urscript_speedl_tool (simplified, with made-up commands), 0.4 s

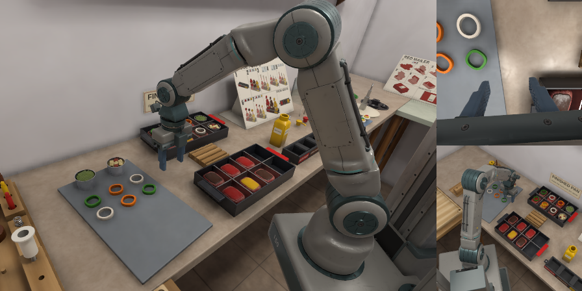R -85 475 644, 0 100 0, 66 0 75, 57. Base. Camera 578, 6 53 85, 99 -12 0

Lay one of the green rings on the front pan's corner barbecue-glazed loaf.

speedl(in_tool([0.054, -0.138, 0.046, -0.01, -0.01, -0.06]), a=5)
rq_move(123)
set_base([0.000, 0.000, 0.000])
